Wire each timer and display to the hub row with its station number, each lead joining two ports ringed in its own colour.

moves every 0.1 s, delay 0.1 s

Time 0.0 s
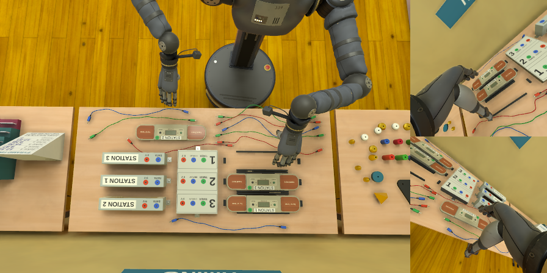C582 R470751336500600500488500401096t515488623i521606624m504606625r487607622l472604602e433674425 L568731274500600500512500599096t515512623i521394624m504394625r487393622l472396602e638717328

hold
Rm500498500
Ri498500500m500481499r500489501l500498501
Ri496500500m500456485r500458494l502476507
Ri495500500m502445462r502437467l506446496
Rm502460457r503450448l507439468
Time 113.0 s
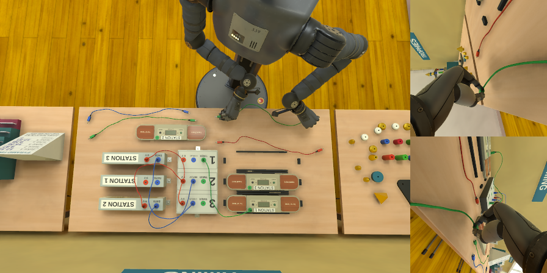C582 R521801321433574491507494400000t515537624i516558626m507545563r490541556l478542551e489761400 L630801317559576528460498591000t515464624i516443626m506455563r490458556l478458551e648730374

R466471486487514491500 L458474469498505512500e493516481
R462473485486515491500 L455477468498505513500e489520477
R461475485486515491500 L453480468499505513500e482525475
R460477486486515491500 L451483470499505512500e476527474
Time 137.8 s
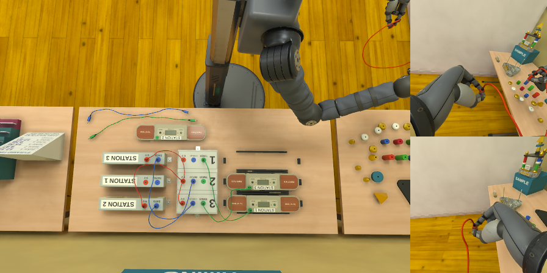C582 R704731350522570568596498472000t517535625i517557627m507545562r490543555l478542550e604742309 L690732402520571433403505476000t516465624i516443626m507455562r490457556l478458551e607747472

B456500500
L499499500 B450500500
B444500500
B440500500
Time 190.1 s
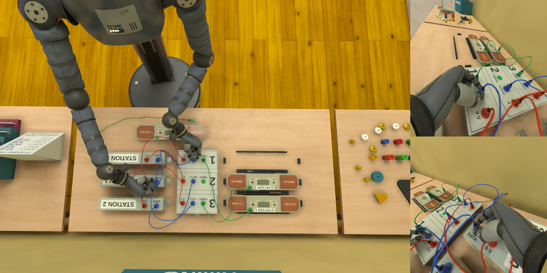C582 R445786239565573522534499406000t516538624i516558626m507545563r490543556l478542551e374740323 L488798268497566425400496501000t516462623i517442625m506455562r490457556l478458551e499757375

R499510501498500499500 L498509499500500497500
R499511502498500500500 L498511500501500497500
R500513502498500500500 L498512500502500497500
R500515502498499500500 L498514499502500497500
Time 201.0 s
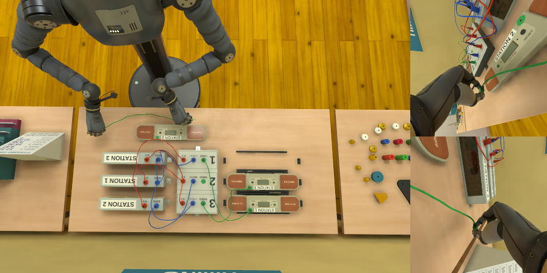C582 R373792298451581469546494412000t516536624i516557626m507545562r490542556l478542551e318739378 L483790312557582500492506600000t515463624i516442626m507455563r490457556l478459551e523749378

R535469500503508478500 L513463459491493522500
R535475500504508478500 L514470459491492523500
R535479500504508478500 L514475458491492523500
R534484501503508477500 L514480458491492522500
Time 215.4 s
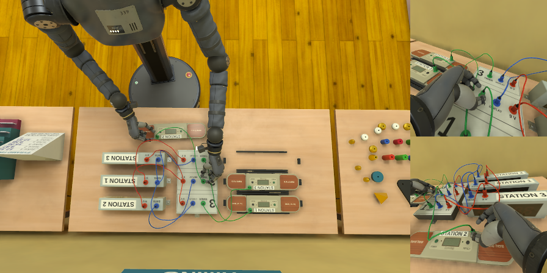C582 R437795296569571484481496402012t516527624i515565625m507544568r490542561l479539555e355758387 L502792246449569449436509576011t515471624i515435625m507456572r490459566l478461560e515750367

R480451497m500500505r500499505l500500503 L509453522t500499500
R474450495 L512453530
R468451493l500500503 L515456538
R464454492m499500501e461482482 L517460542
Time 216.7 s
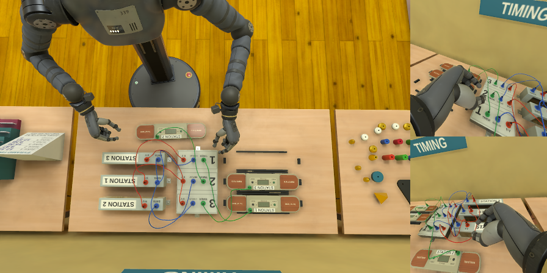C582 R410754290569571484482496402010t515529624i515564625m507544574r490540566l478539559e324744375 L515755276449569449436509576009t515470624i515436625m507456574r490459566l478461560e539740397

L500500500
hold
hold
hold
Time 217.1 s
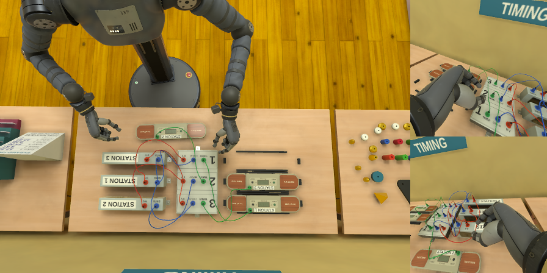C582 R410754290569571484482496402010t515529624i515564625m507544574r490540566l478539559e324744375 L515755276449569449436509576009t515470624i515436625m507456574r490459566l478461560e540740397

hold
hold
hold
hold
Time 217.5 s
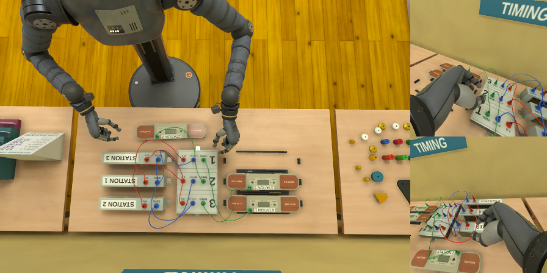C582 R410754290569571484482496402010t515529624i515564625m507544574r490540566l478539559e324744375 L515755276449569449436509576009t515470624i515436625m507456574r490459566l478461560e540740397

done
